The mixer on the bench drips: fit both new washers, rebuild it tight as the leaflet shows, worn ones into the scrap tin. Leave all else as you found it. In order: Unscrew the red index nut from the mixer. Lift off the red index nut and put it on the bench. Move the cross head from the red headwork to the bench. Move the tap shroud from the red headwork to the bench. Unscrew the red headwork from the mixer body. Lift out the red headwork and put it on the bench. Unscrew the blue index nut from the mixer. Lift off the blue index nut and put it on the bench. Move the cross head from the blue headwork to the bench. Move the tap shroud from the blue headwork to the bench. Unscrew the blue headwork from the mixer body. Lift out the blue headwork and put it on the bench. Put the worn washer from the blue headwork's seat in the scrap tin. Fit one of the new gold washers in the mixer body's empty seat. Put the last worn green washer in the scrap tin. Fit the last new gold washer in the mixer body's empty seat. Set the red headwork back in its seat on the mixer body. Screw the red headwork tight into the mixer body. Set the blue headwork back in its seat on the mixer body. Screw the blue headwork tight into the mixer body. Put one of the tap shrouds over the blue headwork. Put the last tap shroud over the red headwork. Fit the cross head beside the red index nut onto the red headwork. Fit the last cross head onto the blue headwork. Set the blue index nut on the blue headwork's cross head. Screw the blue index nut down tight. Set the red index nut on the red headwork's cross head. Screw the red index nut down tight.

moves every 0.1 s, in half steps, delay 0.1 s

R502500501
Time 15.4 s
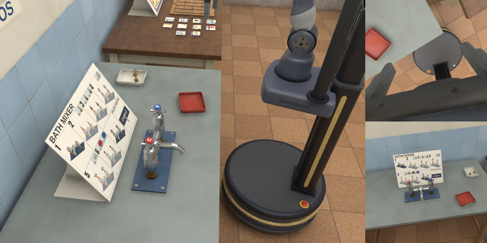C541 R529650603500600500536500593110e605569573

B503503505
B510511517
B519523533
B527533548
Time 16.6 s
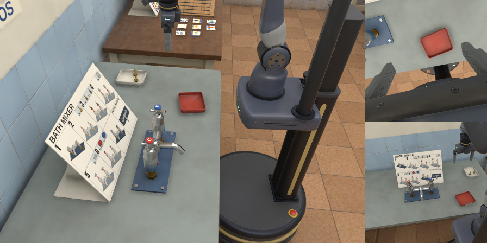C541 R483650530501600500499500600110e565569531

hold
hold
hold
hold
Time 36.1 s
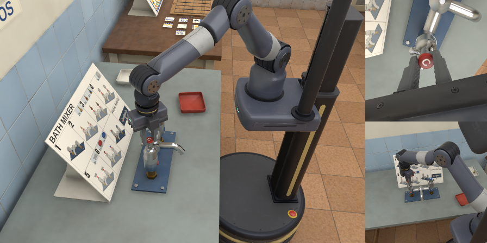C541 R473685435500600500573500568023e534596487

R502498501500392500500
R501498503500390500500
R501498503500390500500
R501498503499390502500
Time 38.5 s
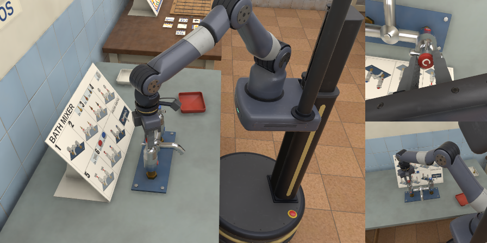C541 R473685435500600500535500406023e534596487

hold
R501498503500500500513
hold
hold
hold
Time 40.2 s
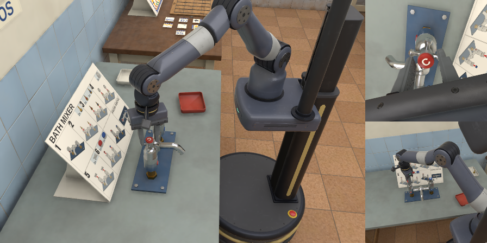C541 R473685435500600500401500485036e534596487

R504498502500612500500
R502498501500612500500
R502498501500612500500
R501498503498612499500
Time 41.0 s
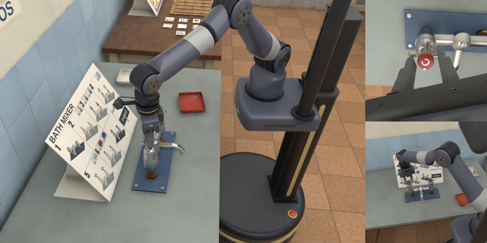C541 R473685435500600500485500599036e534596487

R503498504500612500500
R503498504500612500500
R501498503499612502500
R502498501499612502500
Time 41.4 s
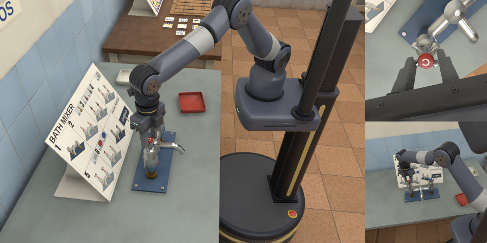C541 R473685435500600500571500570036e534596487

R502498501498610499500
R501498503498606499500
R501498503500596500500
R502498501500574500500
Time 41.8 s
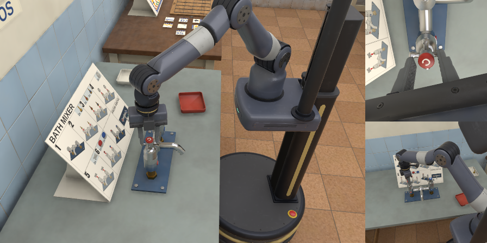C541 R473685435500600500600500498036e534596487

R502498501500550500464
R503498504500528500500
hold
hold
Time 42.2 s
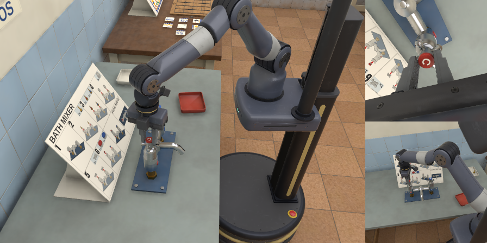C541 R473685435500600500594500467024e534596487

R501498503500494500500
R501498503500470500500
R501498503499442502500
R501498503499418502500
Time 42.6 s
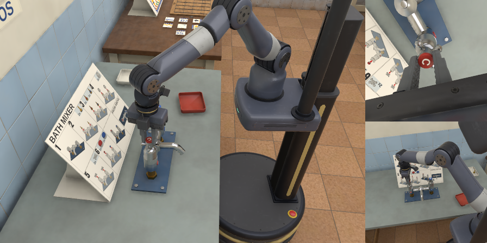C541 R473685435500600500598500481023e534596487

R501498503500402500500
R501498503500394500500
R501498503500390500500
R501498503500390500500
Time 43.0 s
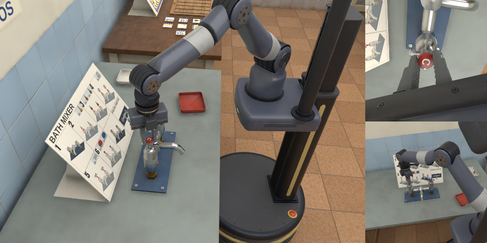C541 R473685435500600500586500552023e534596487

R501498503499390502500
R501498503499392502500
R501498503502390501500
R501498503500390500500
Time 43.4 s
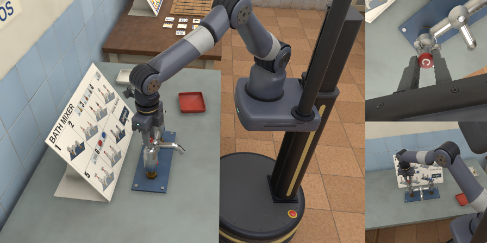C541 R473685435500600500531500595023e534596487

R501498503500390500500
R501498503499390502500
R501498503499390502500
R501498503502392501500
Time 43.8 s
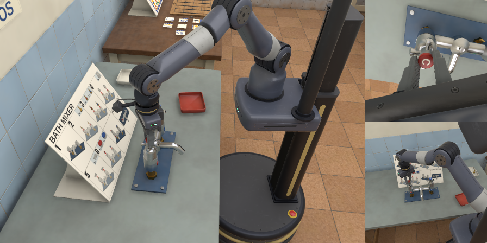C541 R473685435500600499443501582023e534596487

R501498503502390501500
R503498504500390500500
R501498503500390500500
R501498503502392501500
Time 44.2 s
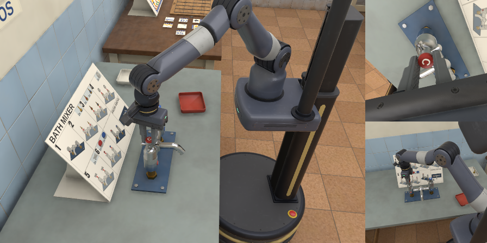C541 R473685435501600500401501514023e534596487

R501498503501390503500
R501498503499388502500
R501498503500390500500
R501498503500392500500
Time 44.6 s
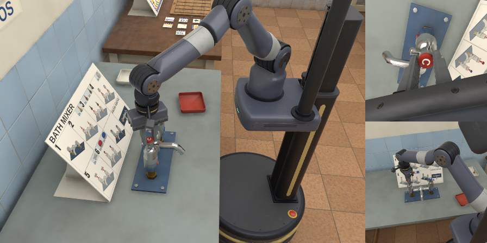C541 R473685435501600500422500438023e534596487

R501498503499390502500
R501498503499390502500
R501498503500394500500
R501498503500408500500
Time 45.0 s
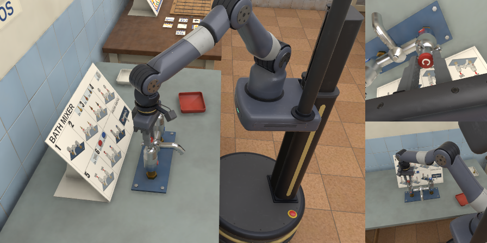C541 R473685435500600500492500400023e534596487

R501498503499428502500
R501498503499458502500
R501498503500484500500
hold
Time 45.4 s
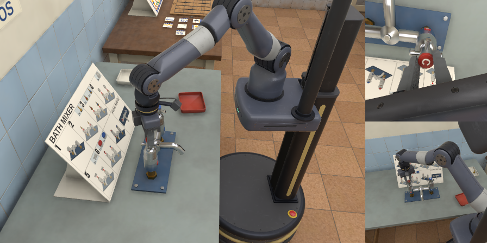C541 R473685435500600500535500406023e534596487

hold
R501498503500502500513
hold
R501498503500500500500
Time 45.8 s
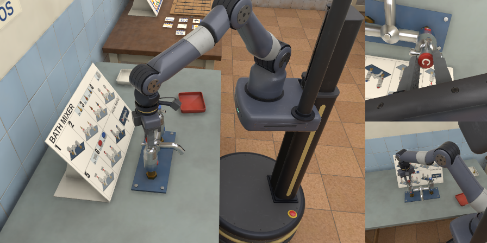C541 R473685435500600500535500406024e534596487

hold
R504498502500506500500
R504498502500534500500
R502498501499564502500
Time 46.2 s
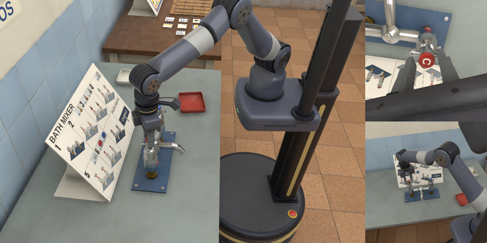C541 R473685435500600500530500405036e534596487

R502498501499590502500
R501498503500604500500
R501498503498610499500
R501498503498612499500
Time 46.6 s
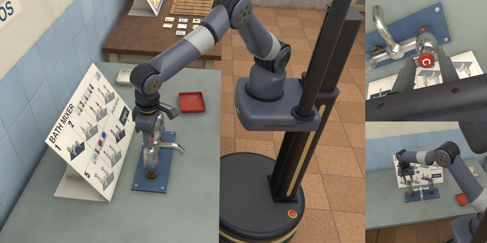C541 R473685435500600500473500404036e534596487

R504498502500612500500
R502498501500612500500
R502498501500610500500
R501498503500612500500
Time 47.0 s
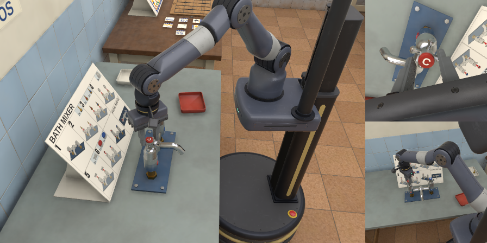C541 R473685435500600500411500455036e534596487

R501500503500612500500
R501498503498612499500
R502498501498612499500
R504498502500612500500
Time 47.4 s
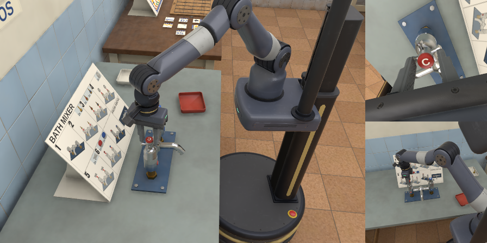C541 R473685435500600500411500546036e534596487

R504498502500614500500
R501498503500612500500
R501498503500610500500
R501498503500612500500
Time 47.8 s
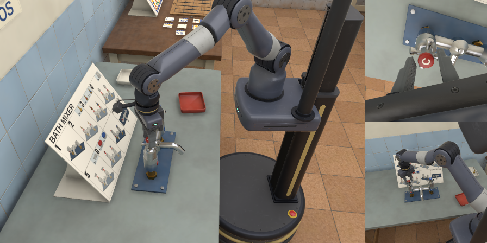C541 R473685435500600500465500594036e534596487

R502498501499614502500
R502498501499614502500
R504498502498610499500
R501498503498610499500
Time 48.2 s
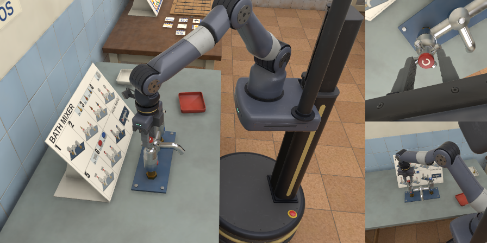C541 R473685435500600500555500584036e534596487

R501498503500612500500
R501498503500612500500
R502498501500608500500
R501498503499596502500
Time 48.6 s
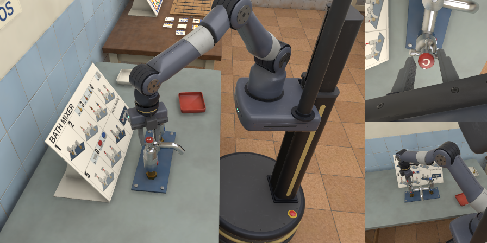C541 R473685435500600500599500516036e534596487

R504498502499574502500
R504498502500550500464
R502498501500526500500
hold
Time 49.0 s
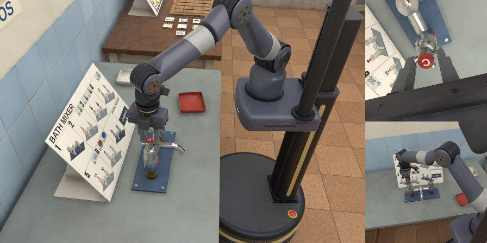C541 R473685435500600500595500468029e534596487

R501498503
hold
hold
R501498503500494500500
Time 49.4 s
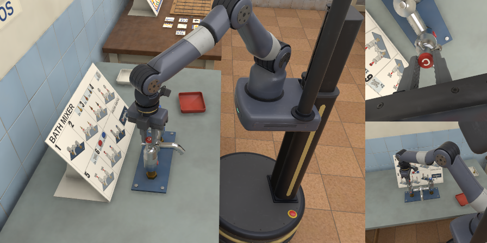C541 R473685435500600500594500467023e534596487

R501498503500468500500
R501498503500438500500
R501498503500410500500
R501498503500392500500
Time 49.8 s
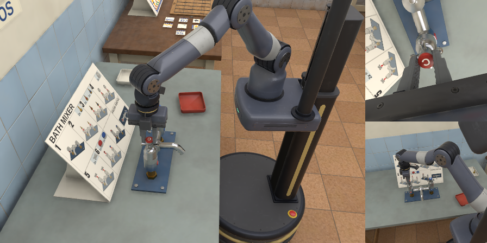C541 R473685435500600500600500508023e534596487

R501498503500382500500
R501498503500382500500
R501498503500382500500
R501498503500382500500
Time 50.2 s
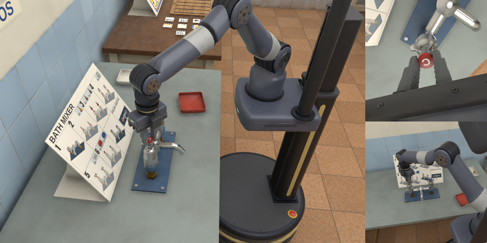C541 R473685435500600500558500581023e534596487

R501498503500382500500
R501498503502382501500
R501500503502382501500
R501500503500382500500
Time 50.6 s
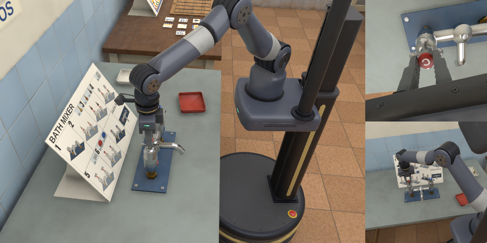C541 R473685435500600500474500597023e534596487

R501500503500382500500
R501500503502382501500
R501500503501382503500
R501500503499382502500
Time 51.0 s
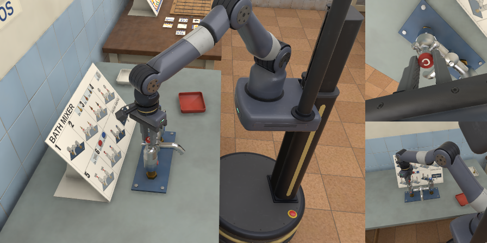C541 R473685435501600500414500551023e534596487

R501498503500382500500
R501496503502380501500
R501494503501382503500
R501492503499384502500
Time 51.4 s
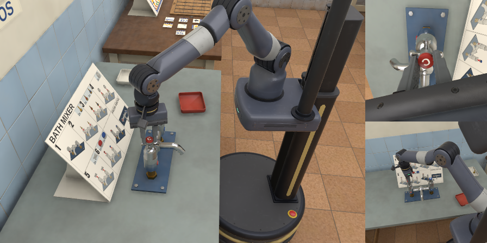C541 R473685435501600500406501466023e534596487

R501490503500380500500
R501490503499382502500
R501488503499382502500
R501488503499386502500
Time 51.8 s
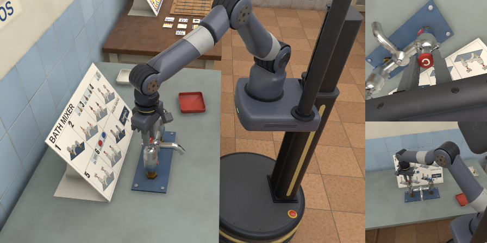C541 R473685435501600500466500406023e534596487

R501488503499400502500
R504496502500420500500
R504500502500454500500
R502500501500484500500
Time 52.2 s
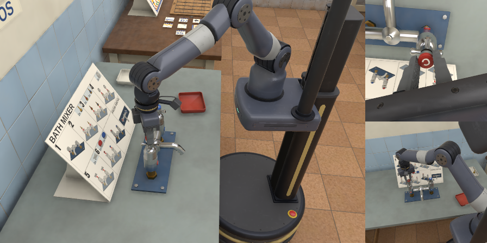C541 R473683435500600500532500405023e534596487

hold
hold
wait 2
R506480501500520500500
R515464497500546500500
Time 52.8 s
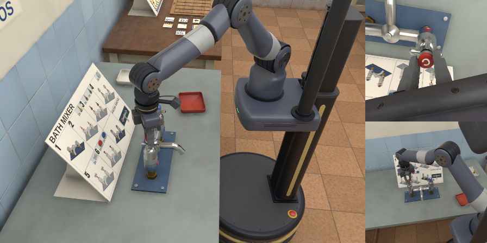C541 R473683435500600500533500406023e535595487

R539468486500576500500
R561484478500598500500
R573504473500608500500
R573520473500614500500
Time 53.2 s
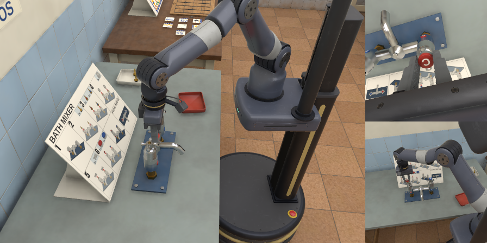C541 R483678431500600500474500403023e541591487

R570536474500616500500
R565542475498616499500
R562550476498616499500
R559554479498616499500
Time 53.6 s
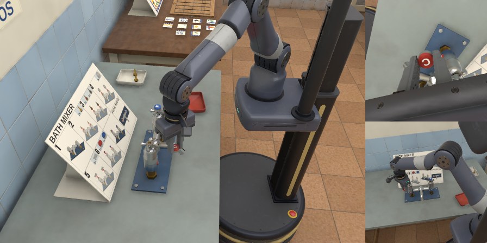C541 R497686425500600500409500458023e547590483

R553560480498614499500
R548566482498616499500
R542570484500616500500
R537572485500618500500
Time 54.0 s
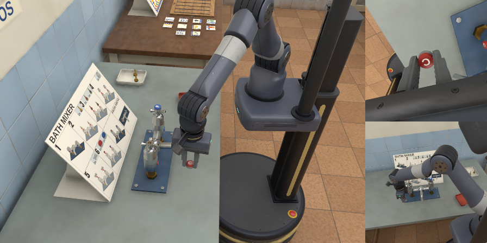C541 R508700420500600500409500540023e548594477

R528576490498618499500
R522578493498614499500
R515574497498608499500
R510566498499592502500
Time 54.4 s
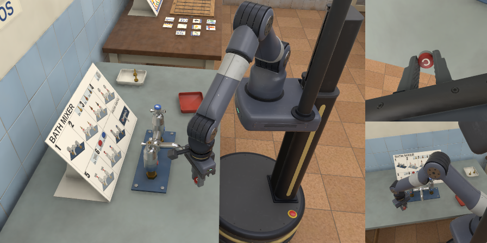C541 R513715418500600500461500592023e547600471

R504552500499560502500
R503538499498528499500
R500526500498510499500
R501518503500504500500
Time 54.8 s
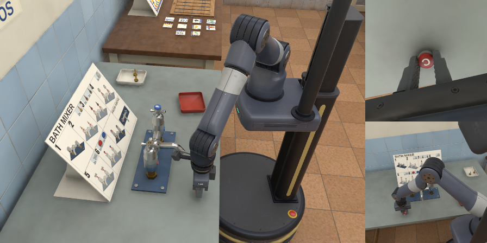C541 R515728417500600500508500600023e545607466

R501508503
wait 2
R501504503
R501500503500500500512
hold
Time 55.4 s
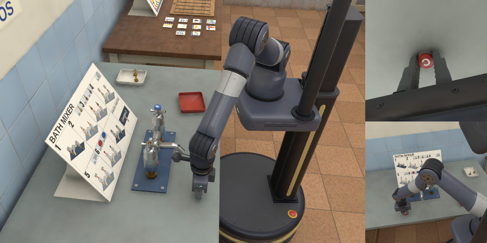C541 R514729418500600500510500600023e545607466

hold
hold
R502492501500498500536
R502474501
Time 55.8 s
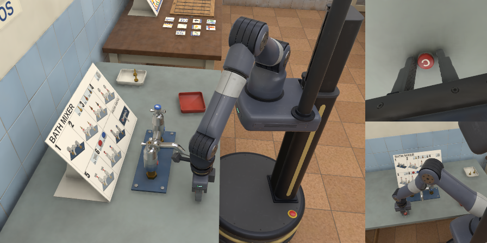C541 R514729418500600500510500600040e545607466

R499448502
R493422505
R484402510
R471394516
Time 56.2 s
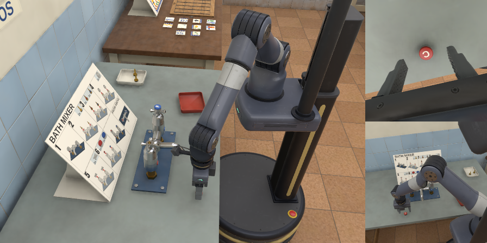C541 R513716418500600500509500600071e548599472

R458396521
R446402526
R435410529
R426418533
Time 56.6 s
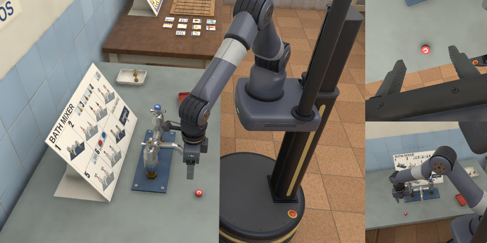C541 R503694422500600500509500600071e547591481

R418428536
R412444539
R409458540
R420488537
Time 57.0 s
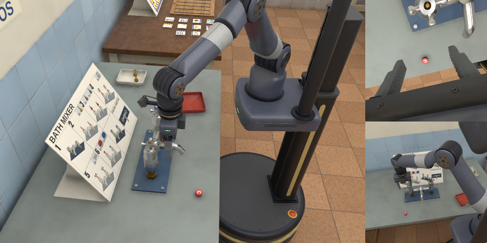C541 R485680430501600500509500600071e540592487

R437516530
R464536517
R487544507
R499538502
